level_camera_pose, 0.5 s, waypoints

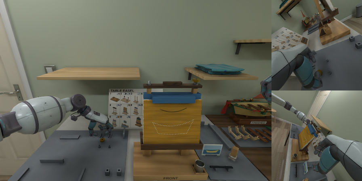R 511 182 403, -17 98 11, -81 -21 55, 34, tips 21 31 153, 33 85 154, 9 86 154. L -209 518 629, 1 100 0, -96 1 -28, 24, tips 24 -27 133, 25 -89 135, 9 -54 93. Base. Head 0 20. Camera 1389, 0 34 94, 100 0 0
R628546351483598511419479555034t500500500i500500500m500500500 L448630407501600500404501472024t500500500i500500500m500500500 B500500500 E500500

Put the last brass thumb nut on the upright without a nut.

Ri500499500 L446634411499600500404499473024i500501500 E499500
